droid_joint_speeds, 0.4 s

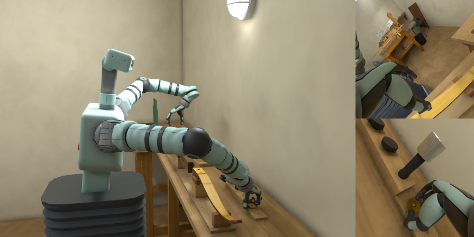R joints 87 62 -104 91 -127 30 -136, 584 -230 6, 0 0 -100, 94 35 0, 14, tips 14 21 89, 14 58 90, 5 37 55. L joints 116 83 -120 78 -119 149 -54, 409 475 218, 1 0 -100, 100 -1 1, 58, tips 13 -4 105, 17 -74 105, 3 -75 106. Torso joints 250. Base. Camera 82 -1309 583, 19 97 -18, 98 -19 -1

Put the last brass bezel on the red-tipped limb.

[0.04, 0.02, -0.01, 0.03, 0.03, 0.03, -0.02, 0.87, 0.000, 0.000, 0.000, 0.000, 0.000, 0.000, 0.000, 0.000, 0.000, 0.00, 0.01, 0.00, 0.01, 0.00, 0.00, 0.00, 0.28, 0.000, 0.000, 0.000, 0.000, 0.000, 0.000, 0.000, 0.000, 0.000, 0.000, 0.000, 0.000, 0.000]
